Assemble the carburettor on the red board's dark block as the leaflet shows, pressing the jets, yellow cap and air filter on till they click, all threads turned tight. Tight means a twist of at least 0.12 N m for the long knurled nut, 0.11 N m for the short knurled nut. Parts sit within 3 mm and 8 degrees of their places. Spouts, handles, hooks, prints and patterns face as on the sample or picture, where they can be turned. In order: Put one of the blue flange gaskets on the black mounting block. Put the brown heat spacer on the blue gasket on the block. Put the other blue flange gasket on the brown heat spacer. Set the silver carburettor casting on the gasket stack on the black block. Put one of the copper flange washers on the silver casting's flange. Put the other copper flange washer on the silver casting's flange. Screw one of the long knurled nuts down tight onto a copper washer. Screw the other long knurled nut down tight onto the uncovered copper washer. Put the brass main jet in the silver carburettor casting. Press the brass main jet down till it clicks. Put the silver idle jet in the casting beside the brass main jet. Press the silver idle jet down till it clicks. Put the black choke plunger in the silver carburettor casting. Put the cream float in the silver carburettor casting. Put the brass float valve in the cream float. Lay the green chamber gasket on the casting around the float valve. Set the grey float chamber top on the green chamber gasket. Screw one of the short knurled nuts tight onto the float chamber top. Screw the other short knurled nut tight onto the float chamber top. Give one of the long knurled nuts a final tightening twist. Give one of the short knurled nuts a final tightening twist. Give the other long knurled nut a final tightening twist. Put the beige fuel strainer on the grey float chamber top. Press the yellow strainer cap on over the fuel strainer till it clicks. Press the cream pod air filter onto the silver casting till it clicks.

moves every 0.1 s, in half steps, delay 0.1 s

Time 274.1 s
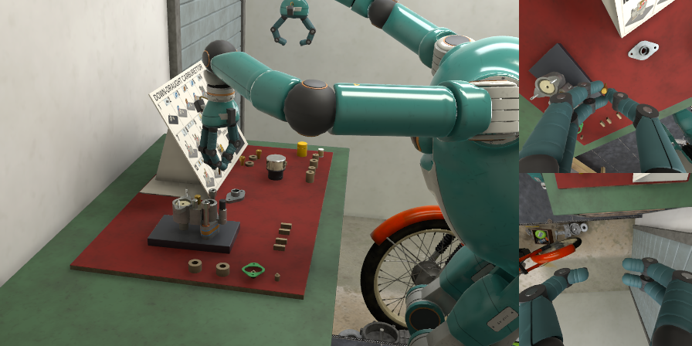C523 R528576699500600500402500518042t500470629i512529630m488529630e594546678 L478613536500600499572501569000t500508646i512489648m488496646e523563479

L438500414500468500500
L443502420500470502500
L450508431498474502500
L469518457498484500500
L488528485500494500500
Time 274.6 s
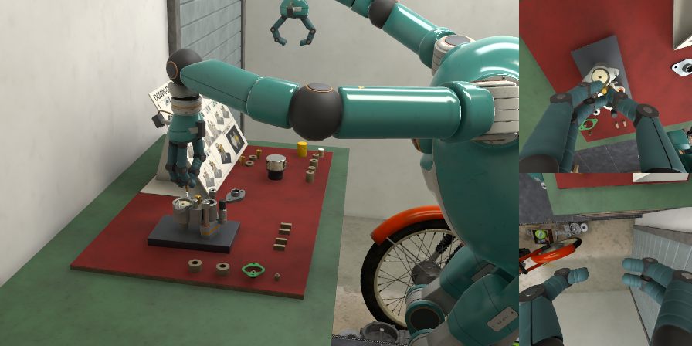C523 R528576699500600500402500518042t500470629i512529630m488529630e594546678 L464614515500600499551501586000t500508646i512489648m488496646e524563472

L498522498
hold
hold
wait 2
L500500500498498502500
L500504502497498506500
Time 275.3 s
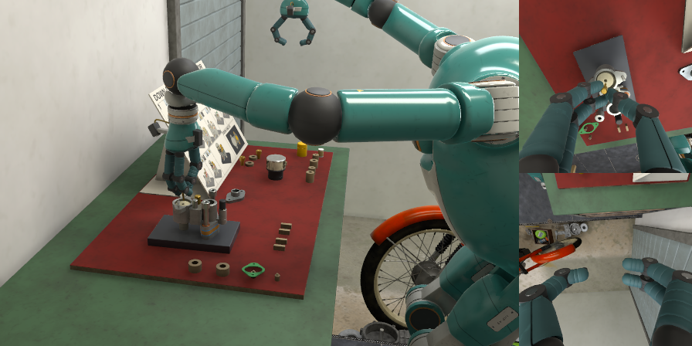C523 R528576699500600500402500518042t500470629i512529630m488529630e594546678 L463618514500600499549501587000t500508646i512489648m488496646e524565472

L500506504495500509500
L500508504493500509500
L500508502495500507500
L500508500
L500508500
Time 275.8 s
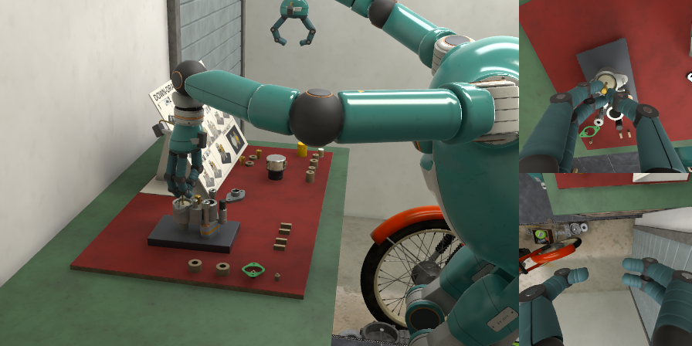C523 R528576699500600500402500518042t500470629i512529630m488529630e594546678 L463620515493600494549508587000t500508646i512489648m488496646e524565471

L500510500
L500510502
L500510500
L500506500
hold
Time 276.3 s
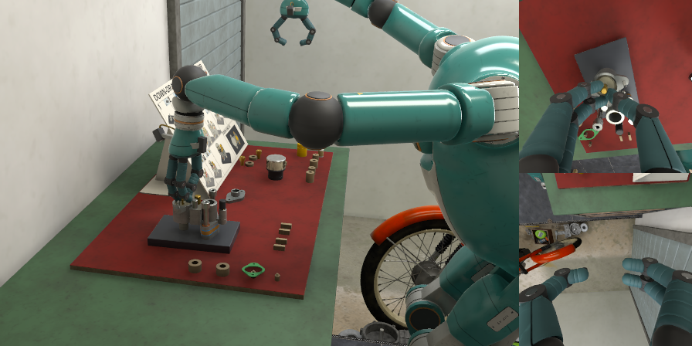C523 R528576699500600500402500518042t500470629i512529630m488529630e594546678 L463622515493600494549508587000t500508646i512489648m488496646e524566471

hold
L500500500t500498499i500504498
Lt500499500i500501500m500501500
Lt500502500i500498500m500498500
Lt500503500i500497500m500497500
Lt500504500i500496500m500495500
